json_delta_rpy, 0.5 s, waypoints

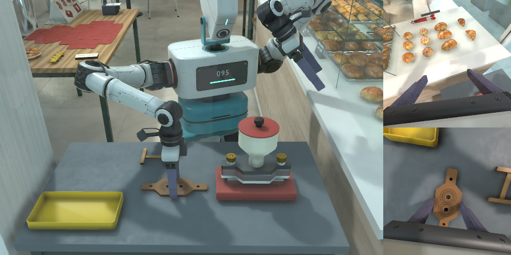R 453 -278 15, 0 0 -100, -94 33 0, 79. L 423 214 297, 32 55 -77, 87 -50 0, 128. Base. Camera 1354 -480 788, -82 24 -52, 30 95 -3

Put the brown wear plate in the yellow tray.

{"right": {"position": {"x": 1.8, "y": -40.6, "z": 58.8}, "grip": 0.52}, "left": {"position": {"x": -0.1, "y": 0.0, "z": 0.0}, "rotation": {"roll": 0.0, "pitch": -0.1, "yaw": -0.1}}}
